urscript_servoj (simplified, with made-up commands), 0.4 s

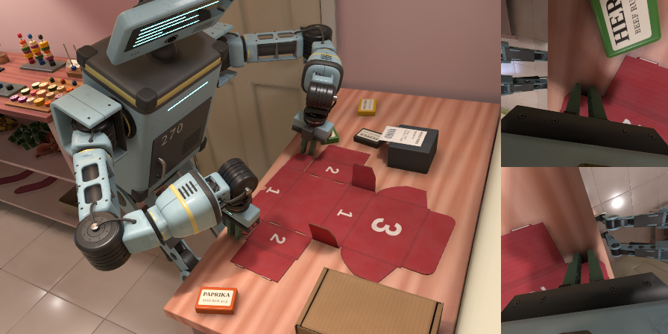R joints 98 44 -77 111 93 -99 -19, 410 -189 876, -27 3 -96, -96 6 27, 14. L joints 110 46 -92 112 98 -90 -20, 410 196 877, -26 -2 -96, 96 6 -27, 14. Torso joints 404. Base. Camera 1003 -760 1672, -53 61 -59, 81 56 -15
right: servoj([1.7189, 0.7663, -1.3514, 1.9435, 1.6194, -1.7314, -0.3317])
right: rq_move(223)
left: servoj([1.9277, 0.8006, -1.6093, 1.9554, 1.7079, -1.5750, -0.3560])
left: rq_move(223)
set_torso([0.404])
set_base([0.000, 0.000, 0.0000])

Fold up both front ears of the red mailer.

right: servoj([1.6765, 0.8321, -1.2243, 2.0123, 1.7100, -1.5795, -0.4661])
left: servoj([1.9047, 0.8850, -1.5059, 2.0206, 1.8046, -1.4161, -0.5067])
set_torso([0.405])
set_base([0.000, 0.000, 0.0001])
